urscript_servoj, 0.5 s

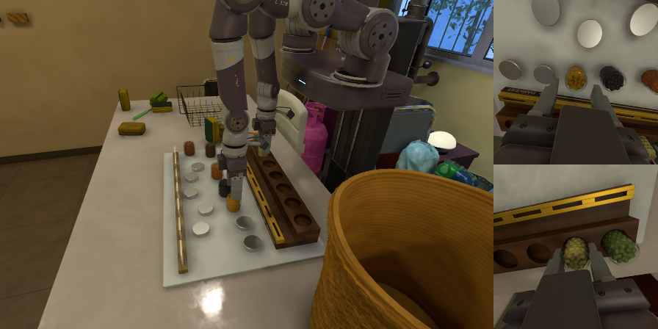R joints -43 46 45 109 0 -20 43, 216 -44 89, 0 0 -100, 0 -100 0, 45. L joints -1 70 -2 118 0 -6 1, 378 184 91, 0 0 -100, 0 -100 0, 59. Torso joints 984. Base. Camera 512 809 582, -22 -81 -54, -97 24 3
servoj([-0.7507, 0.8054, 0.7922, 1.8964, 0.0009, -0.3522, 0.7479]) # right
rq_move(133) # right
servoj([-0.0157, 1.2212, -0.0265, 2.0533, -0.0002, -0.1095, 0.0175]) # left
rq_move(95) # left
set_torso([0.984])
set_base([0.000, 0.000, 0.0000])

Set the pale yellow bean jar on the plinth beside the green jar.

servoj([-0.7533, 0.8150, 0.7923, 1.8870, 0.0004, -0.3516, 0.7510]) # right
rq_move(95) # right
servoj([-0.0197, 1.3390, -0.0093, 1.9422, 0.0005, -0.1336, 0.0208]) # left
set_base([0.000, 0.000, -0.0001])
